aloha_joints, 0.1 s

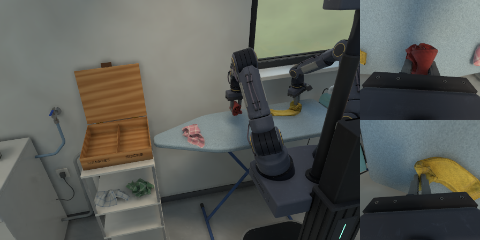R joints -7 40 -7 87 -33 54 1, 544 -254 943, 7 -19 -98, -33 92 -20, 6. L joints -19 34 -12 91 -15 59 17, 499 163 992, 0 0 -100, -1 100 0, 31. Torso joints 540. Base. Camera -713 662 1745, 84 -12 -53, -18 -98 -7
[-0.324, 0.591, -0.207, 1.591, -0.270, 1.036, 0.304, 0.28, -0.118, 0.704, -0.129, 1.515, -0.578, 0.948, 0.014, 0.06, 0.540, 0.000, 0.000, 0.000]

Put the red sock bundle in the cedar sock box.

[-0.323, 0.591, -0.207, 1.591, -0.270, 1.036, 0.303, 0.27, -0.229, 0.728, -0.195, 1.539, -0.626, 0.963, 0.209, 0.06, 0.540, 0.000, 0.000, 0.000]
